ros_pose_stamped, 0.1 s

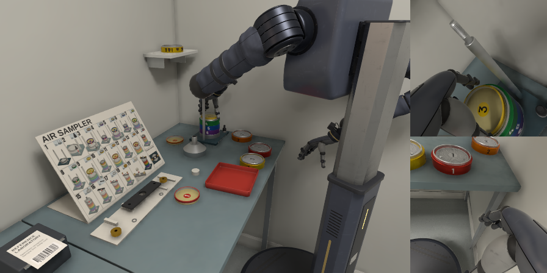R 150 -201 -13, -7 37 -93, 100 -3 -8, 96, tips 15 -12 123, 21 106 124, 4 106 125, -13 107 122, -28 104 102. L 625 6 129, -1 -1 -100, -99 -12 1, 96, tips 15 10 124, 24 -105 125, 6 -106 126, -10 -41 59, -22 -40 53. Camera -404 827 572, 73 -56 -40, -61 -79 -1
right_pose: {position: {x: 0.1500, y: -0.2013, z: -0.0128}, orientation: {x: -0.708, y: -0.679, z: -0.106, w: 0.160}}
right_gripper: {position: 0.0960}
right_thumb: {thumb_x: 0.0149, thumb_y: -0.0121, thumb_z: 0.1231}
right_index: {index_x: 0.0211, index_y: 0.1057, index_z: 0.1242}
right_middle: {middle_x: 0.0040, middle_y: 0.1064, middle_z: 0.1253}
right_ring: {ring_x: -0.0125, ring_y: 0.1067, ring_z: 0.1216}
right_little: {little_x: -0.0282, little_y: 0.1044, little_z: 0.1022}
left_pose: {position: {x: 0.6248, y: 0.0060, z: 0.1286}, orientation: {x: 0.748, y: -0.663, z: 0.000, w: 0.008}}
left_gripper: {position: 0.0960}
left_thumb: {thumb_x: 0.0153, thumb_y: 0.0104, thumb_z: 0.1236}
left_index: {index_x: 0.0242, index_y: -0.1046, index_z: 0.1247}
left_middle: {middle_x: 0.0064, middle_y: -0.1055, middle_z: 0.1257}
left_ring: {ring_x: -0.0099, ring_y: -0.0414, ring_z: 0.0589}
left_little: {little_x: -0.0221, little_y: -0.0404, little_z: 0.0534}

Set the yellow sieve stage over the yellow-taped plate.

right_pose: {position: {x: 0.1499, y: -0.2012, z: -0.0128}, orientation: {x: -0.708, y: -0.679, z: -0.106, w: 0.160}}
right_thumb: {thumb_x: 0.0149, thumb_y: -0.0120, thumb_z: 0.1231}
right_index: {index_x: 0.0211, index_y: 0.1056, index_z: 0.1243}
right_middle: {middle_x: 0.0039, middle_y: 0.1063, middle_z: 0.1253}
right_ring: {ring_x: -0.0126, ring_y: 0.1067, ring_z: 0.1216}
left_pose: {position: {x: 0.6249, y: 0.0060, z: 0.1305}, orientation: {x: 0.748, y: -0.663, z: 0.000, w: 0.008}}
left_thumb: {thumb_x: 0.0154, thumb_y: 0.0117, thumb_z: 0.1237}
left_index: {index_x: 0.0241, index_y: -0.1054, index_z: 0.1247}
left_middle: {middle_x: 0.0063, middle_y: -0.1066, middle_z: 0.1256}
left_ring: {ring_x: -0.0100, ring_y: -0.0403, ring_z: 0.0637}
left_little: {little_x: -0.0212, little_y: -0.0404, little_z: 0.0564}
